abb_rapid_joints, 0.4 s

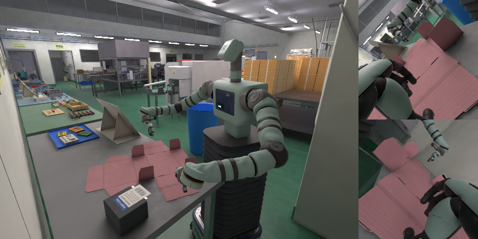R joints 35 46 -18 72 137 -103 -50, 482 -264 54, 0 30 -95, -1 95 30, 30, tips 13 10 91, 13 68 92, 5 37 62. L joints 38 58 -36 75 146 -87 -60, 474 273 54, 0 -29 -96, -1 96 -29, 31, tips 13 -9 92, 13 -70 94, 5 -36 63. Torso joints 292. Base. Camera 701 859 545, -34 -89 -31, -93 36 -1
T_ROB_R: MoveAbsJ [34.9,46.5,-18.4,72.3,137.2,-102.8,-50.3], vmax, fine, tool0;
T_ROB_R: g_MoveTo 29.5;
T_ROB_R: Set_thumb [13.1,10.1,91.4];
T_ROB_R: Set_index [13.1,67.9,91.5];
T_ROB_R: Set_middle [4.8,36.5,62.5];
T_ROB_L: MoveAbsJ [38.1,58.1,-35.7,75.3,146.3,-87.1,-60.3], vmax, fine, tool0;
T_ROB_L: g_MoveTo 31.2;
T_ROB_L: Set_thumb [13.1,-9.5,92.5];
T_ROB_L: Set_index [12.7,-70.1,94.3];
T_ROB_L: Set_middle [5.0,-36.5,62.6];
Set_torso [291.7];
Set_base [0.0,0.0,0.0];

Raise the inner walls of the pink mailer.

T_ROB_R: MoveAbsJ [34.9,45.4,-20.0,71.4,131.9,-101.4,-51.4], vmax, fine, tool0;
T_ROB_R: g_MoveTo 27.9;
T_ROB_R: Set_thumb [13.1,11.1,90.8];
T_ROB_R: Set_index [13.4,67.6,91.4];
T_ROB_R: Set_middle [5.0,36.6,63.0];
T_ROB_L: MoveAbsJ [38.0,56.9,-37.4,74.9,140.9,-85.1,-60.3], vmax, fine, tool0;
T_ROB_L: g_MoveTo 15.5;
T_ROB_L: Set_thumb [13.5,-16.9,90.1];
T_ROB_L: Set_index [13.9,-61.9,90.9];
T_ROB_L: Set_middle [5.0,-36.5,61.6];
Set_base [0.1,0.0,0.0];
